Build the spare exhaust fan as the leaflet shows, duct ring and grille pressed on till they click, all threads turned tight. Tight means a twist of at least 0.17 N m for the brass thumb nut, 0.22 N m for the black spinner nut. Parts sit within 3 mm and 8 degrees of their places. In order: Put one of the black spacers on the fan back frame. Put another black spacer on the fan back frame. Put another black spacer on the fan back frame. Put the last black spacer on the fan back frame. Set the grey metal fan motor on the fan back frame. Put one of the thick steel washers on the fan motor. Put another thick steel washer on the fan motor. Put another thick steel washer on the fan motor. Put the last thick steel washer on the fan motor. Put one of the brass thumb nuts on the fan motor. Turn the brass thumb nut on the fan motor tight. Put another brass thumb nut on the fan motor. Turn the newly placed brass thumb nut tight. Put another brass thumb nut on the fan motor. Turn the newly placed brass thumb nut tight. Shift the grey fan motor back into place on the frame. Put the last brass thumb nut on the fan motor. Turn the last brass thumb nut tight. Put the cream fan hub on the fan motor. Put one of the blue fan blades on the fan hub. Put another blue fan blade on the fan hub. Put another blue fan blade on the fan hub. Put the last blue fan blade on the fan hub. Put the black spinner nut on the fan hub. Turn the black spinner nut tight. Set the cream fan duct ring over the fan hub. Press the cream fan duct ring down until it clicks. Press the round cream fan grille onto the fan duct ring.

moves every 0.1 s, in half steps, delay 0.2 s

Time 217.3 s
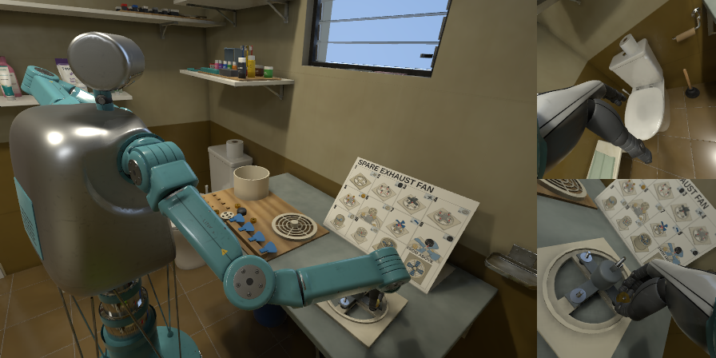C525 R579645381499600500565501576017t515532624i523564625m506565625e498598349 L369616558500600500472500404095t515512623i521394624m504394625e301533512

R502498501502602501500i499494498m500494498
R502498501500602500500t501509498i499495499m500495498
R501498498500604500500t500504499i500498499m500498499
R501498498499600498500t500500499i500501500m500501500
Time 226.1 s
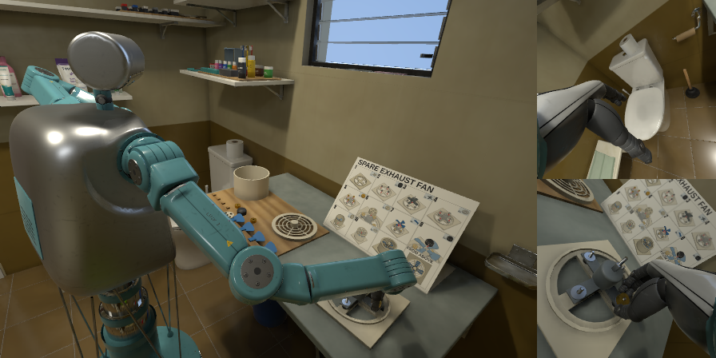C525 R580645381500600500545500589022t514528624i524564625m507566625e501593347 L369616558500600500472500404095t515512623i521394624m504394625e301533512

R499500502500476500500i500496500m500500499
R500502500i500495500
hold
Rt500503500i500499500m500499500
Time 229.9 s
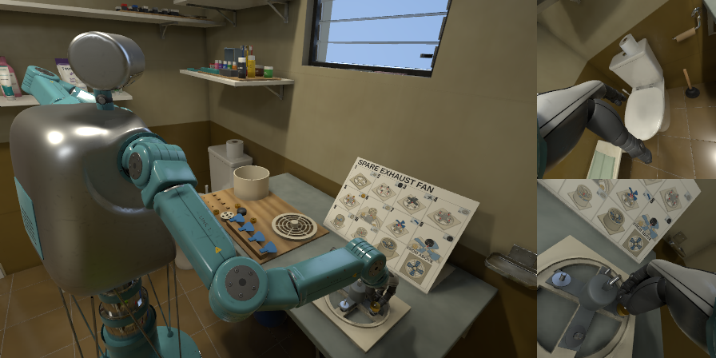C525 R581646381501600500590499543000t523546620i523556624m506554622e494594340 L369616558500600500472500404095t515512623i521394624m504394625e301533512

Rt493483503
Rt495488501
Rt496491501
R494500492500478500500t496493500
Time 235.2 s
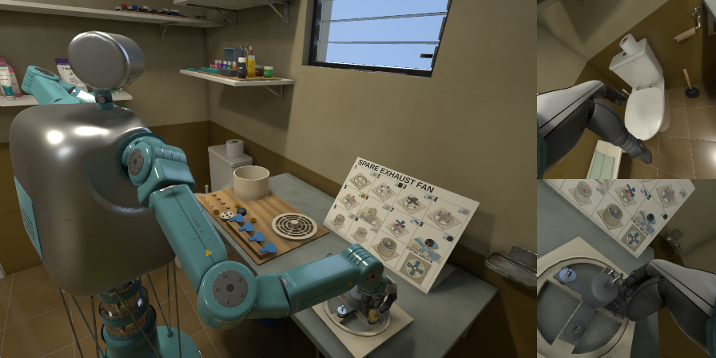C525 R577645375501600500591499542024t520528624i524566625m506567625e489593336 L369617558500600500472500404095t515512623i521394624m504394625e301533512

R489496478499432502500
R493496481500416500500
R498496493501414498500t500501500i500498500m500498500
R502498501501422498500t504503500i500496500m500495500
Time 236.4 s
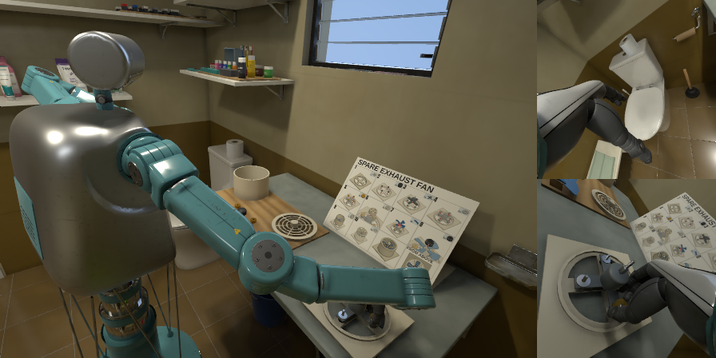C525 R576645372500600500520500598029t522518625i523567626m506557625e505586348 L369616558500600500472500404095t515512623i521394624m504394625e301533512

Rt494508499i500496499m500499499
Rt495518497i500491498m500496497
Rt496528493i499486496m499492495
Rt497531491i499485495m499491494
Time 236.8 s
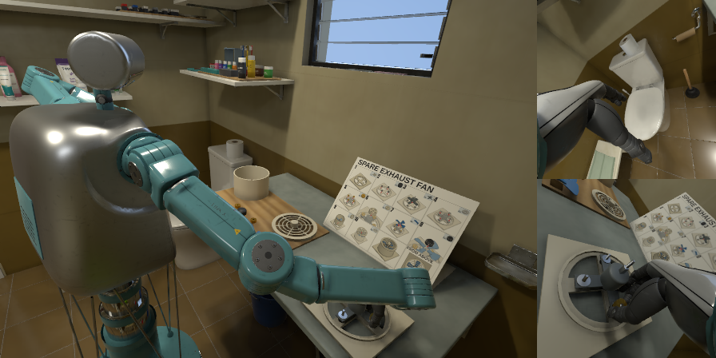C525 R576645372499600500520500598027t522518625i523567626m506552625e505586348 L369616558500600500472500404095t515512623i521394624m504394625e301533512

Rt496523494i500494498m499497497
Rt494507498i501510502m500510500
Rt493494500i502519503m500518501
Rt493490501i502520503m500517501
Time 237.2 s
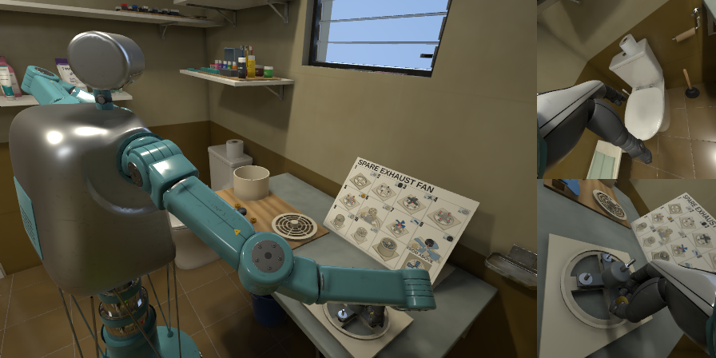C525 R575645372499600500519500598014t522525624i522555622m506554624e505586348 L369616558500600500472500404095t515512623i521394624m504394625e301533512

Rt494488501i502518501m500517501
Rt497494500i502512500m500509500
Rt500499500i501508500m500504500
Ri501504500
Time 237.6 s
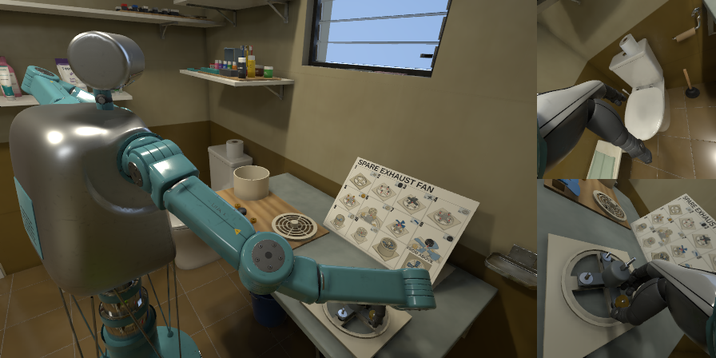C525 R575645372500600501519499598042t515518625i523576625m506573625e505586348 L369616558500600500472500404095t515512623i521394624m504394625e301533512

Ri501501500
Ri501499500
Ri500497500
R500498500i500496500
R501492498i500496500
R503482497i500496500
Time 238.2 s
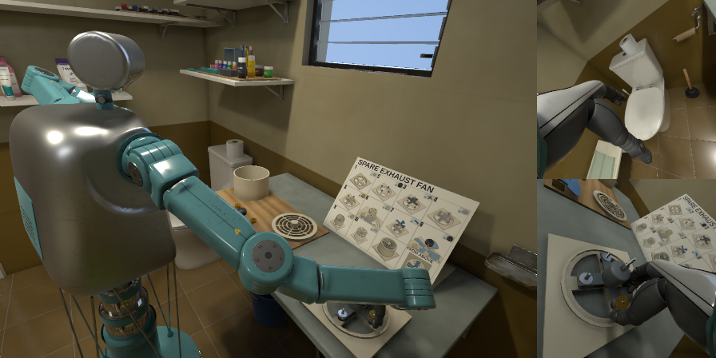C525 R575645372500600501519499598048t515517625i524582625m506577625e505586348 L369616558500600500472500404095t515512623i521394624m504394625e301533512

R503466497i500496500
R503454497i500497500
R501456498
R500464500
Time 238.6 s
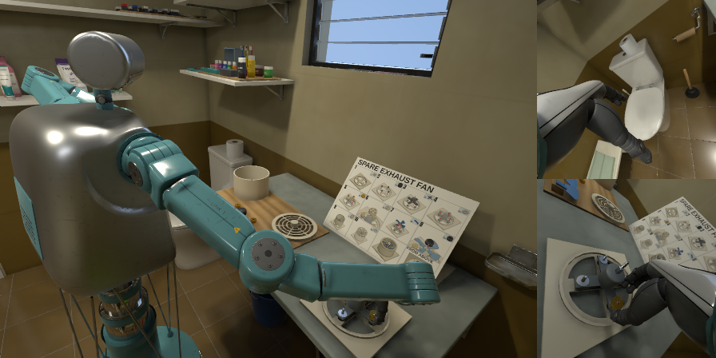C525 R576640372500600501519499598046t515517625i524577625m506577625e505585347 L369616558500600500472500404095t515512623i521394624m504394625e301533512

R500480500i500501500
hold
hold
hold
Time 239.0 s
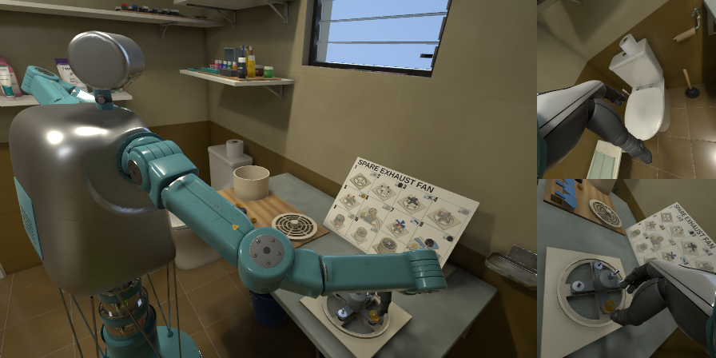C525 R576634372500600501518499598046t515517625i524577625m506577625e505582345 L369616558500600500472500404095t515512623i521394624m504394625e301533512

hold
R501500498
hold
R501498498
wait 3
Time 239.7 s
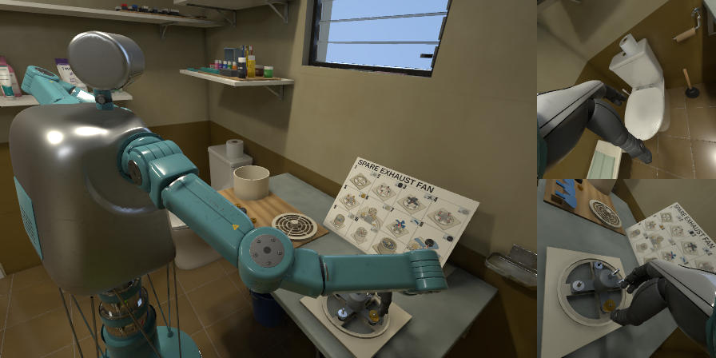C525 R576634371500600501518499598046t515517625i524577625m506577625e505582345 L369616558500600500472500404095t515512623i521394624m504394625e301533512

R499484502
R494468507500498500500t500503500i500497500m500498500
R474456526498488499500t500505500i500495500m500495500
R452456549500478500500t500505500i500495500e479496472
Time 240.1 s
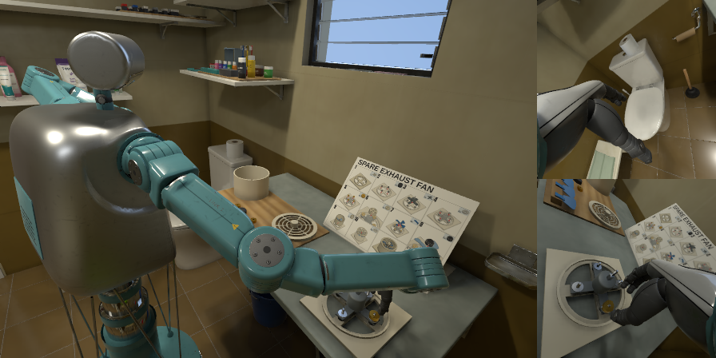C525 R576632371500600501518500598046t515517625i524577625m506577625e505581345 L369616558500600500472500404095t515512623i521394624m504394625e301533512

R429470572500468500500t500505500i500495500m500495500e476508475
R415486585500462500500t500501500i500499500m500498500e477518484
R411496592502460501500t500505499i499498500m500498500e484520491
R411498594501460502500t500502500i500498500m500498500
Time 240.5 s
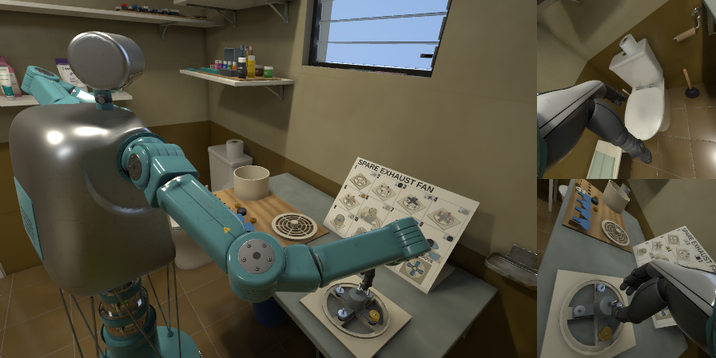C525 R565624383501600499501501600034t515522625i524571625m506572625e501580340 L369616558500600500472500404095t515512623i521394624m504394625e301533512

R409498594501460502500t500505499
R409496594501460502500t501512498i499494499m500494499
R409498594501460502500t500502500i500499500m500499500
R411498594502460501500t500496501i500501500
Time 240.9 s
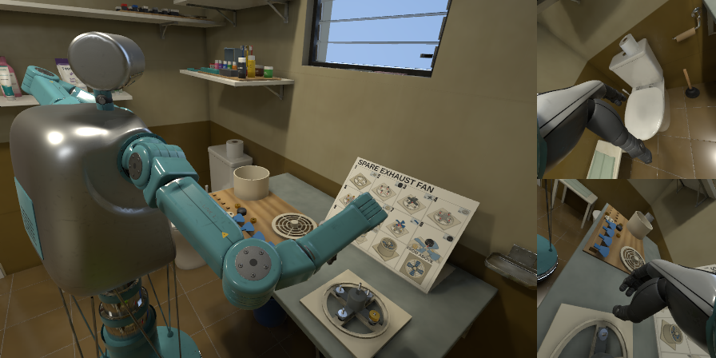C525 R546623402500600499472501596028t515526624i524569625m506569625e499584339 L369616558500600500472500404095t515512623i521394624m504394625e301533512

R411498594502460501500t499493501
R411498594502458501500
R413500595504460501500
R413500595503460503500
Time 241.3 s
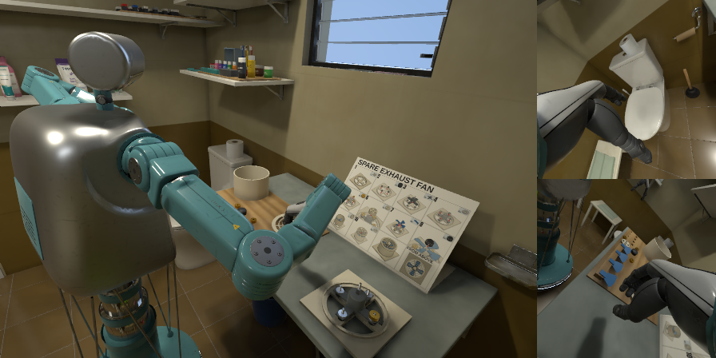C525 R527623421501600499446501584028t515526624i524569625m506568625e504583343 L369616558500600500472500404095t515512623i521394624m504394625e301533512

R411500594501460502500
R410500596500460500500
R410500596502460501500
R411500594502460501500
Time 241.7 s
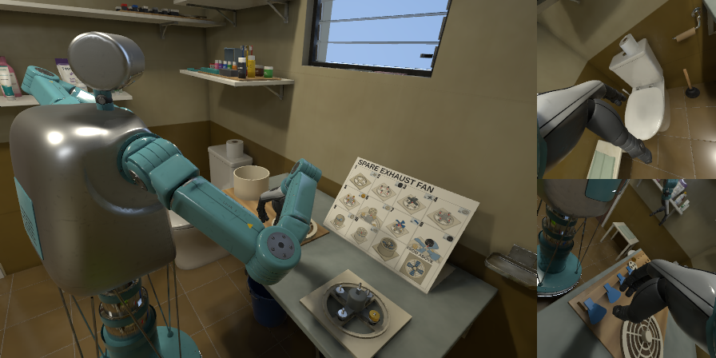C525 R508623441500600500424500565029t515525624i524569625m506568625e509591360 L369616558500600500472500404095t515512623i521394624m504394625e301533512

R411500592502460501500
R411502592500460500500
R411502592500460500500
R411502592502460501500
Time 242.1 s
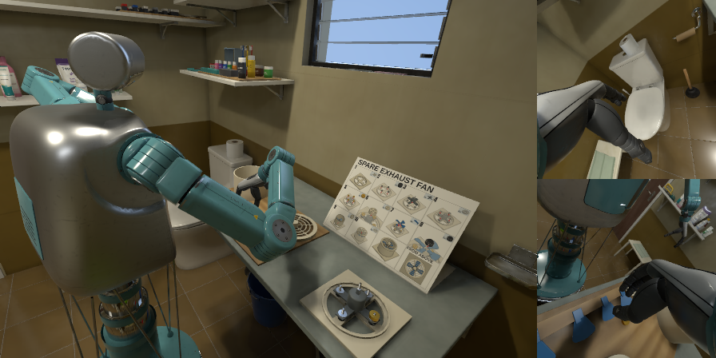C525 R489623460500600500408500539029t515525624i524569625m506568625e510600385 L369616558500600500472500404095t515512623i521394624m504394625e301533512

R411502592502460501500
R412506590502462501500e465476617
R420516582500466500500e462470602
R432530569502470501500e468468582
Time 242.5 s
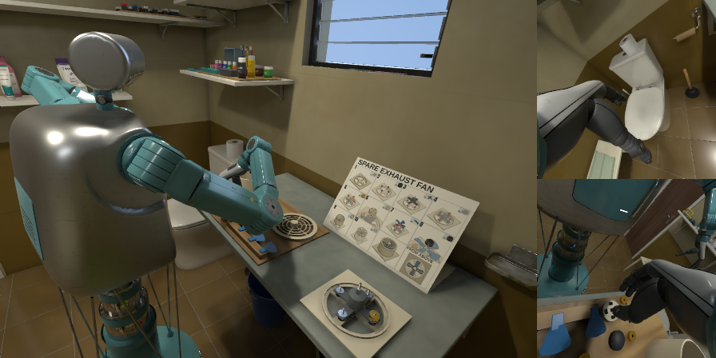C525 R470624480500600500401500511029t515525624i524569625m506568625e503601413 L369616558500600500472500404095t515512623i521394624m504394625e301533512

R452544547502478501500e480474553
R474554528502488501500e486488527
R490552514502496501500
R497542505
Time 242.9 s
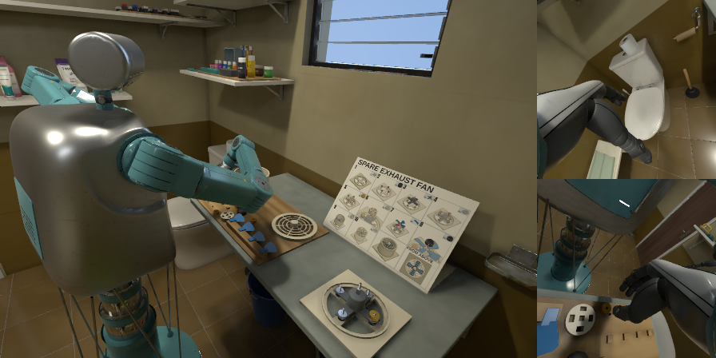C525 R457631493500600499400500491029t515525624i524569625m506569625e497595431 L369617558500600500472500404095t515512623i521394624m504394625e301534512

R500524500
R500508500
hold
hold
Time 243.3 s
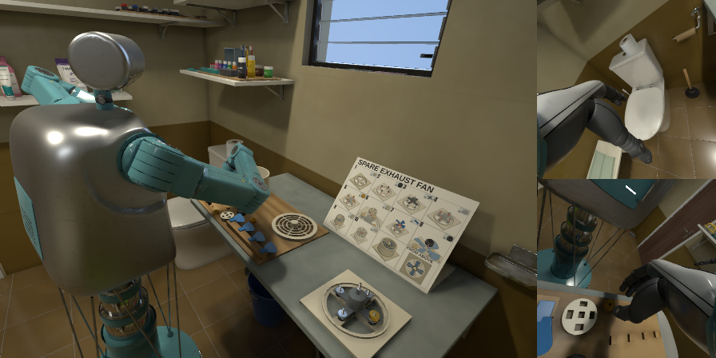C525 R456639494500600500400500490029t515525624i524569625m506569625e494596432 L369616558500600500472500404095t515512623i521394624m504394625e301533512

R500514500
R501528498
R501538498
R500540500t500503500i500498500m500498500
R498538499t500505500i500496500m500496500
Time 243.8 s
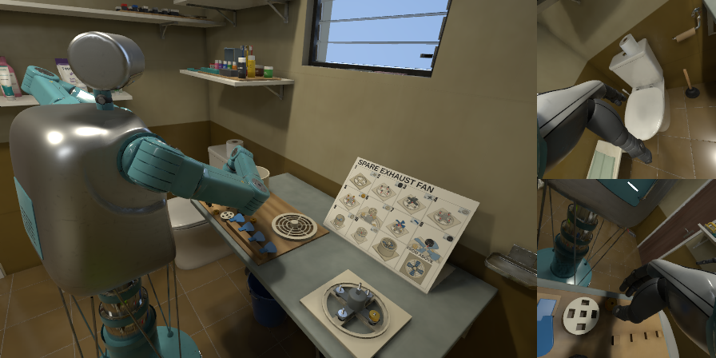C525 R456641494500600500400500490029t515525624i524569625m506569625e494597431 L369616558500600500472500404095t515512623i521394624m504394625e301533512

R498530499t500505500i500496500m500496500
R500518500t500504500i500496500m500496500
Rt500499500i500496500m501496500
Rt500498500i500501500m501496500
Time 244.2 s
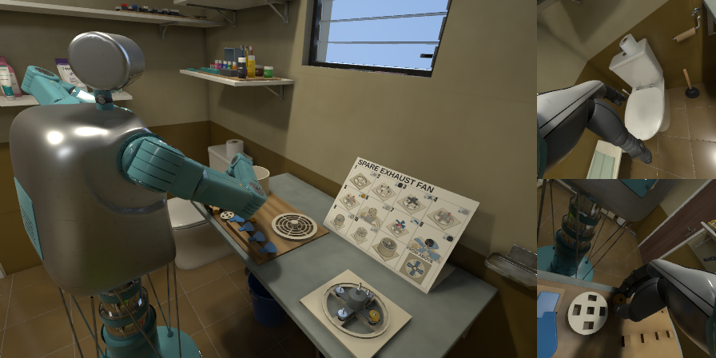C525 R456649493500600500400500490022t515528624i524566625m506565625e492600431 L369616558500600500472500404095t515512623i521394624m504394625e301533512

Ri500501500m500495500
Rt500502500i500499500m500499500
Rt501507499i500496500m500499499
Ri499496499
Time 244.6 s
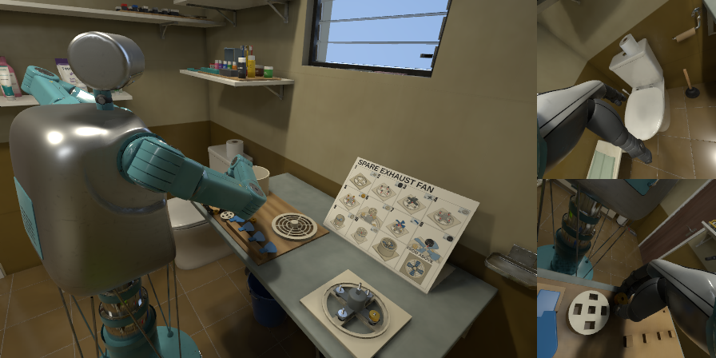C525 R456650494500600500400500490021t515527624i524565625m507561625e492600431 L369616558500600500472500404095t515512623i521394624m504394625e301533512

R500494500t500507499i499496499m500497499
R500482500t500507499i499496499m499496499
R500462500t500508498i500495499
R500444500t501509497m500496498
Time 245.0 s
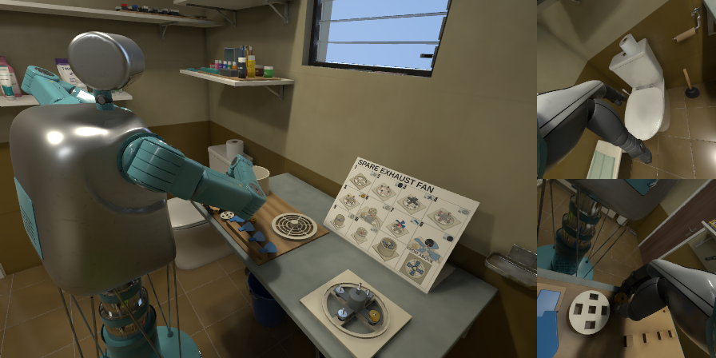C525 R456650493500600500400500491018t515529624i524563625m507561625e492600430 L369616558500600500472500404095t515512623i521394624m504394625e301533512

R501424502t501510497i499494498m500495498
R499406502
R500400500e521456514
R501406498e526444513
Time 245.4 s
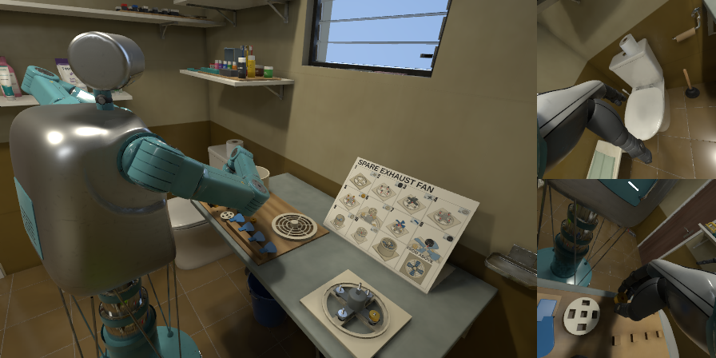C525 R456638494500600500400500491017t515530624i524563625m506560625e494597431 L369616558500600500472500404095t515512623i521394624m504394625e301533512

R500424500t501511497i499493498e522448512
R500448500t501510498i499494499e512466509
R500474500
R500490500
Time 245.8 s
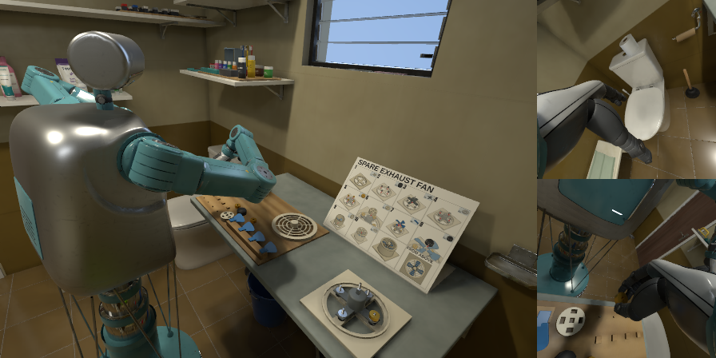C525 R456619494500600500400500491016t515530624i524562625m506560625e499586434 L369616558500600500472500404095t515512623i521394624m504394625e301533512

hold
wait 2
R502500501
R510498501500504500500
R520494501500512500500e505508491
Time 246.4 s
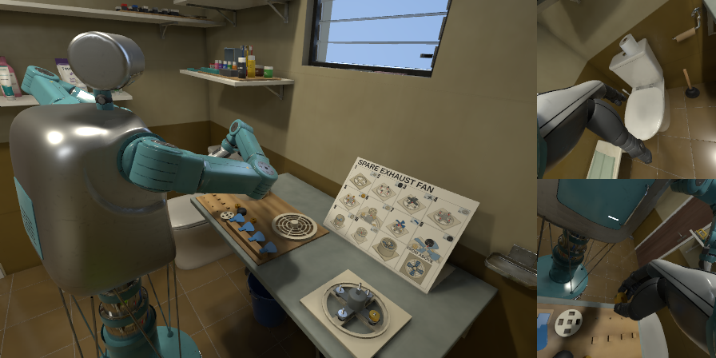C525 R456616494500600500400500491017t515530625i524562626m506560625e500584434 L369616558500600500472500404095t515512623i521394624m504394625e301533512

R531492502500518500500e504516485
R544494499500524500500e506520479
R561494498500532500500e510524470
R577498492500538500500e513530460
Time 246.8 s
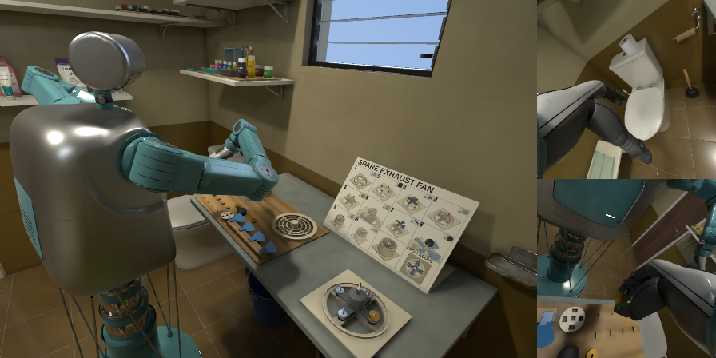C525 R460615494500600500400500498017t515530625i524562626m506560625e500586433 L369616558500600500472500404095t515512623i521394624m504394625e301533512

R593502484500544500500e515534450
R607506471500550500500e516536440
R620512455501554498500e515540427
R628518441501558498500t501511497i499493498e513540419
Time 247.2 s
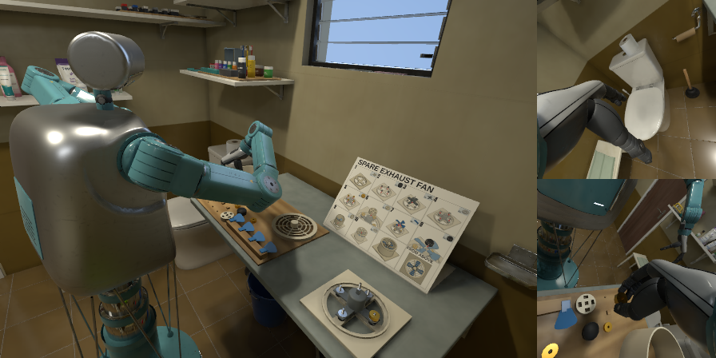C525 R476614492499600500403499525017t515530625i524562626m506560625e503592425 L369617558500600500472500404095t515512623i521394624m504394625e301533512

R632522425498560499500t501513496e509540411
R634524409498560499500t501514496i499492497m500495498e504536408
R629524396500560500500e497534404
R622522384501558498500e491528402
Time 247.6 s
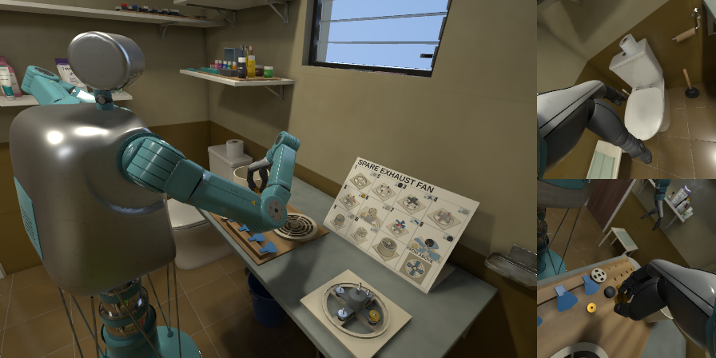C525 R502617481499600500421499562016t514530624i524562626m506560625e506600408 L369617558500600500472500404095t515512623i521394624m504394625e301533512

R614520377499556498500t502513496e488522406
R602516372498554499500e486516411
R593510370498552499500e483510417
R581502368498548499500e483506425
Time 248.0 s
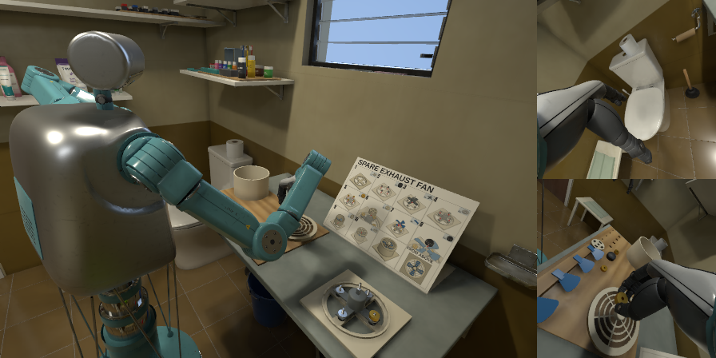C525 R528622457500600501454499589016t514530624i524562625m507560625e504607387 L369616558500600500472500404095t515512623i521394624m504394625e301533512

R569496372498546499500e483502431
R560490377498542499500e483498440
R552486383500538500500e485494446
R543482392500534500500e488492453
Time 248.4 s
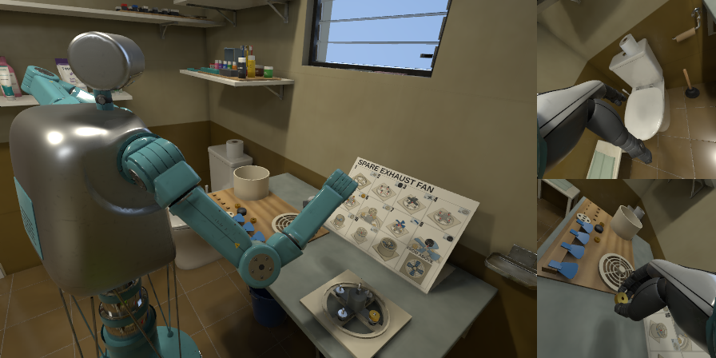C525 R546623429499600500489500599016t514530624i524562625m507560625e501608371 L369617558500600500472500404095t515512623i521394624m504394625e301533512

R534482404498532499500
R527480416498528499500
R521480429498522499500t503514496
R515482444498516499500t503510498i499494499m500496499
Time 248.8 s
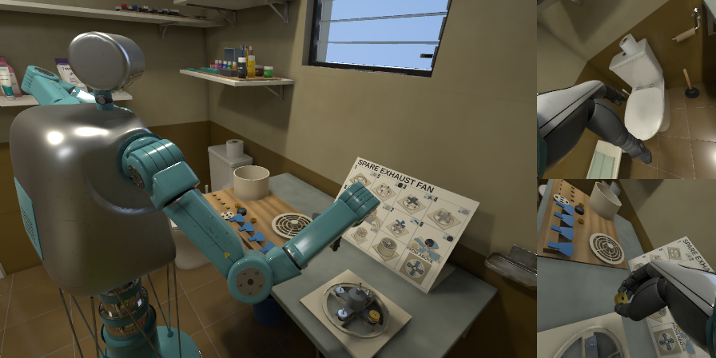C525 R556620406500600501515499599016t514530624i524562625m507560625e498607361 L369616558500600500472500404095t515512623i521394624m504394625e301533512

R511488459500512500500
R506492477500508500500i499494498
R503498490
hold
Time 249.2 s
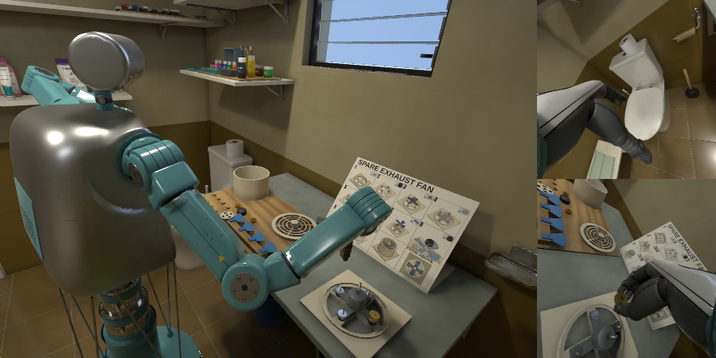C525 R559616394500600500528500596017t515530624i524562626m507560625e497605356 L369616558500600500472500404095t515512623i521394624m504394625e301533512

hold
hold
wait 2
R499498502
hold
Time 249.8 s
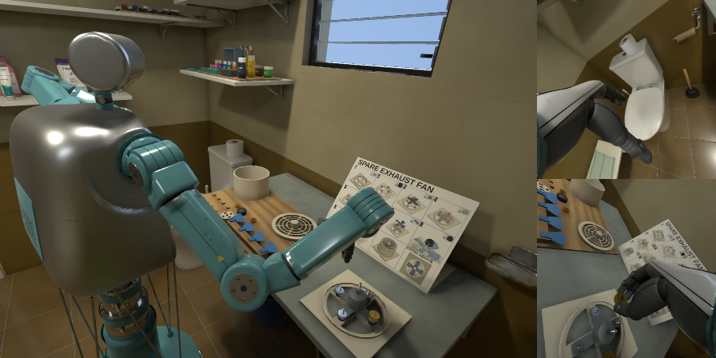C525 R560616392500600500530500595017t515530625i524562625m507560625e497604355 L369616558500600500472500404095t515512623i521394624m504394625e301533512

hold
hold
R500514500e492500490
R500532500e484502481
R500560500e476514487
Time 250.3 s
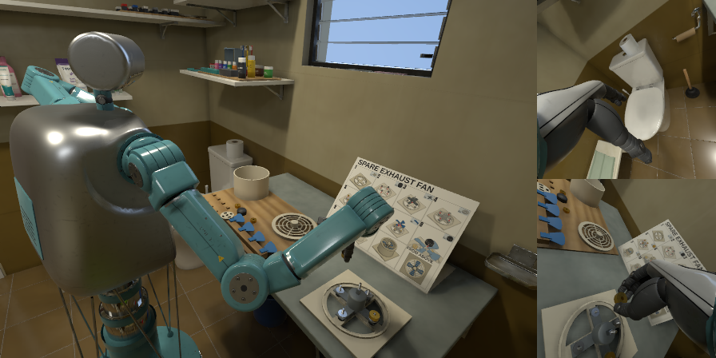C525 R560615393500600500530500595017t515530625i524562625m507560625e497604356 L369616558500600500472500404095t515512623i521394624m504394625e301533512

R500582500
R500582500
R500566500
R500544500t501512496i498493498
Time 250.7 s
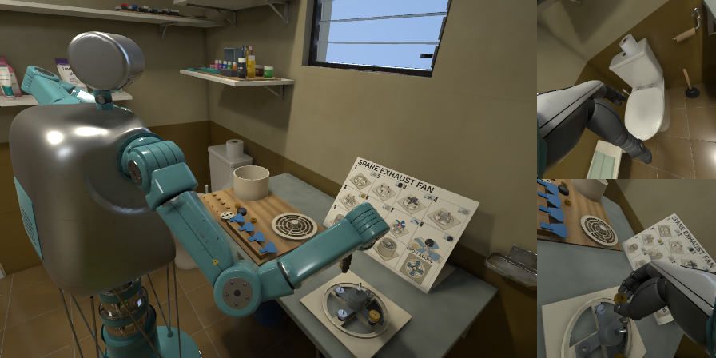C525 R560627393500600500530500595017t515530625i524562625m507560625e493607353 L369616558500600500472500404095t515512623i521394624m504394625e301533512

R498530499t501510497
R500516500
R500508500
Ri499494498
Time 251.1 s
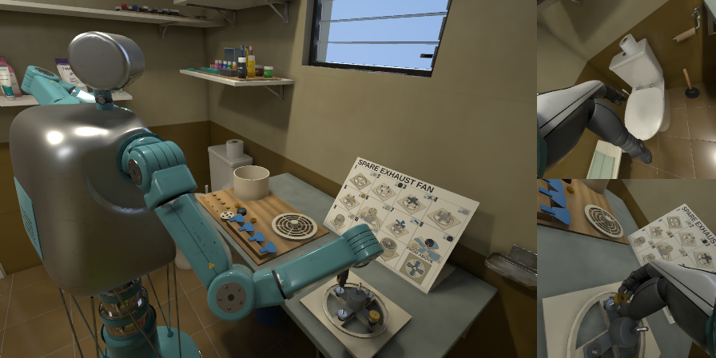C525 R560638393500600500530500595016t515530624i524562625m507560625e490610354 L369616558500600500472500404095t515512623i521394624m504394625e301533512

hold
R500500500
hold
hold
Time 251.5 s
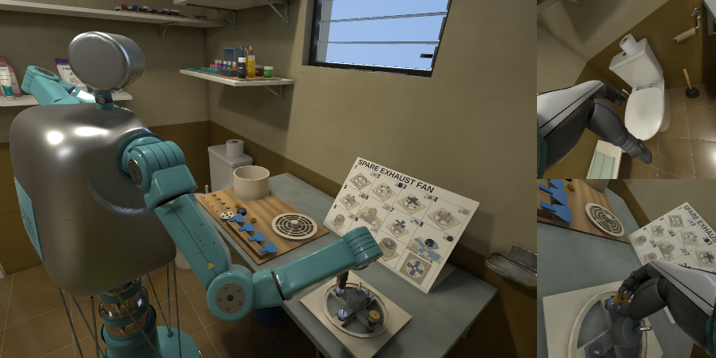C525 R560639393500600500530500595017t515530624i523562625m507560625e490611354 L369616558500600500472500404095t515512623i521394624m504394625e301533512

R500506500
R502510499
R502512499
R502510501
R500508500
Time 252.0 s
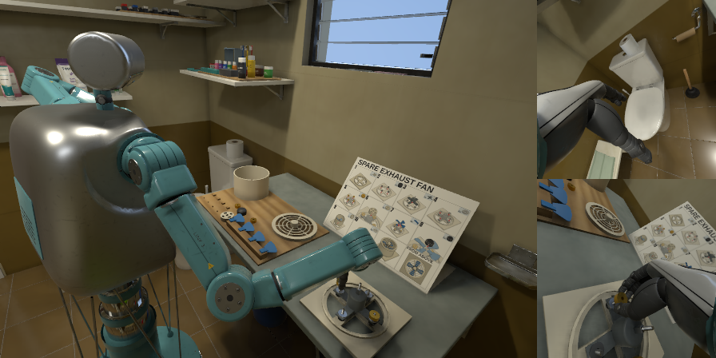C525 R560640392500600500530500595017t515530624i523562625m507560625e490611355 L369616558500600500472500404095t515512623i521394624m504394625e301533512

hold
hold
hold
R500504500500478500500
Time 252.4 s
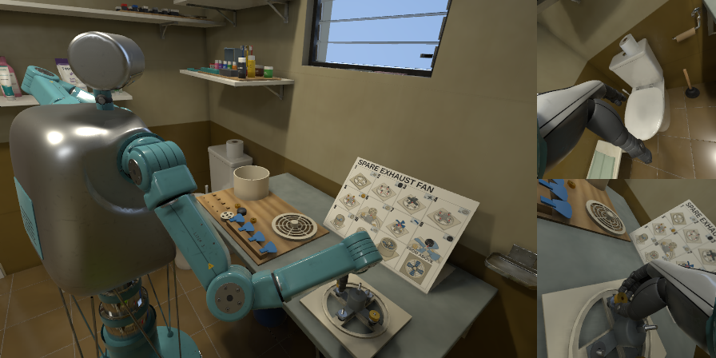C525 R560642392500600500530500595017t515530624i523562625m507560625e489611355 L369616558500600500472500404095t515512623i521394624m504394625e301533512

R499508502500452500500
R499508502500440500500
R500508500500444500500t501511497i499493498
R500506500500466500500t501513497m499495498
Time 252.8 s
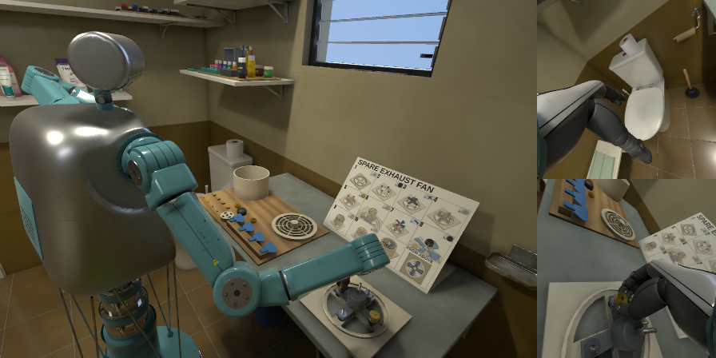C525 R560643393500600500508500600017t515530624i523562625m507560625e493608355 L369616558500600500472500404095t515512623i521394624m504394625e301533512

R500504500500494500500t501514496i499492498
R500504500500538500500t501512497i499493498m500496498
R500504500500578500500t501510498m500497499e439552490
R501502498500598500500t501511497
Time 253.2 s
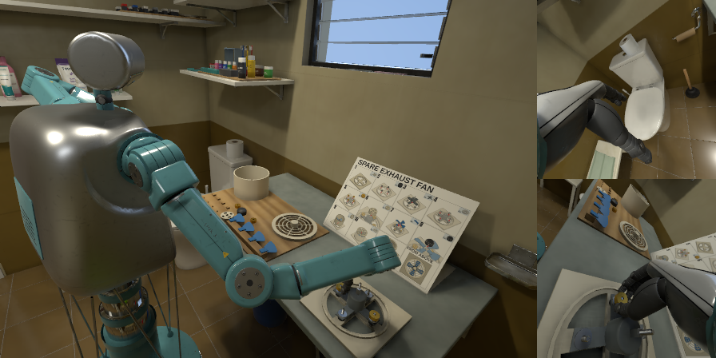C525 R560644393500600500492500600016t515530624i524562625m506560625e498604356 L369616558500600500472500404095t515512623i521394624m504394625e301533512

R501502498500604500500t502513496m500496498
R501502498500604500500t503515496i499493498m500495498e430554523
R499502498500604500500t503514496
R498502499500604500500
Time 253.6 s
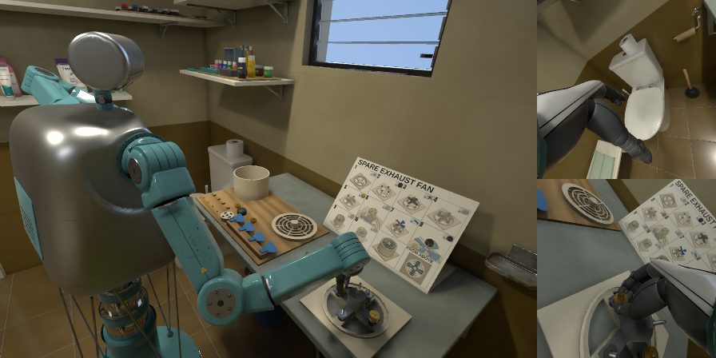C525 R560644392500600500557500582016t514530624i524562625m507560625e485615355 L369616558500600500472500404095t515512623i521394624m504394625e301533512

R498502499501604498500t502510497i499494498m500496498e464542567
R500502500501604498500t501503499i500498499m500499499
R500502500500592500500t500499500i500501500m500501500
R499500502500522500500t500499500i500502500
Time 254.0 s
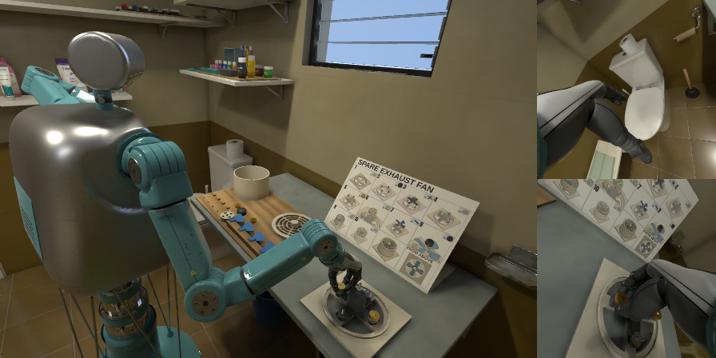C525 R560644392500600500597500522016t514530624i524562625m507560625e475624365 L369617558500600500472500404095t515512623i521394624m504394625e301533512

R499498502498446499500t501499500i500502500m500502500
R500498500498408499500t501498500i500503500m500502500
R500498500500400500500t500497500i500503500m500503500
R499498502502398501500m500503500e537458439
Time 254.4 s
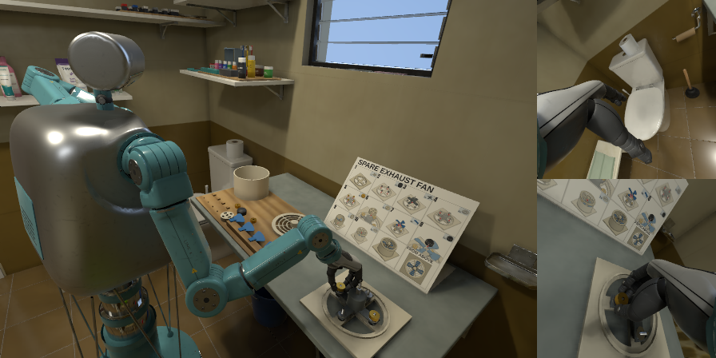C525 R560644392500600499597500523021t514528624i524564625m507562625e474626369 L369616558500600500471500404095t515512623i521394624m504394625e301533512

R500498500502398501500t500499500
R500498500502398501500t501501500m500503500
R500500500502398501500t502504500i499498500m500497500e568446485
R502498501502398501500t501506500i499496500
